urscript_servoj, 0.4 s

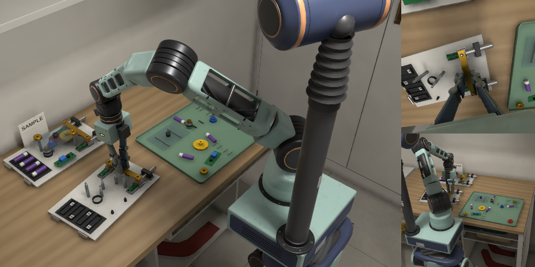R joints -45 49 -39 94 36 55 -15, 517 161 59, -7 -1 -100, 12 -99 0, 16. Torso joints 366. Base. Camera -357 794 1068, 50 -58 -64, -75 -66 0
servoj([-0.7838, 0.8532, -0.6817, 1.6414, 0.6343, 0.9618, -0.2660])
rq_move(225)
set_torso([0.366])
set_base([0.000, 0.000, 0.0000])

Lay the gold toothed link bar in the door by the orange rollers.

servoj([-0.7856, 0.8534, -0.6807, 1.6436, 0.6350, 0.9592, -0.2650])
rq_move(197)
set_base([0.000, 0.000, -0.0001])
